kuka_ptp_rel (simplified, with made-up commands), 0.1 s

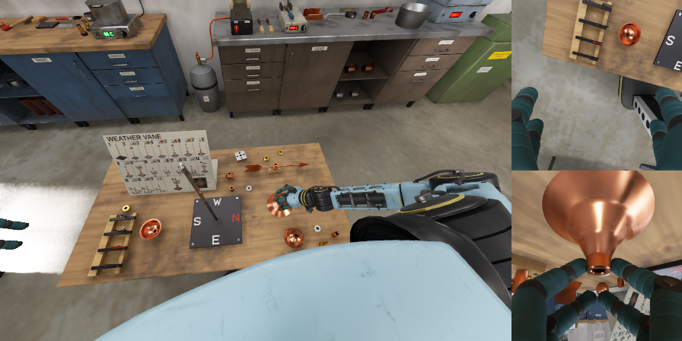R joints 13 67 -71 105 -11 -13 -28, 376 -231 74, 54 40 -74, -60 80 0, 20, tips 19 -16 131, 19 20 131, -19 9 128, -19 -8 129. L joints 119 100 -101 116 -87 108 -73, 341 452 437, 0 0 -100, 0 -100 0, 112, tips 19 66 131, 19 -66 131, -19 -66 131, -19 66 131. Torso joints 791. Base. Camera 118 -23 778, 51 -18 -84, -34 -94 0

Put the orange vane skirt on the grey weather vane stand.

R: GRIP(5.0)
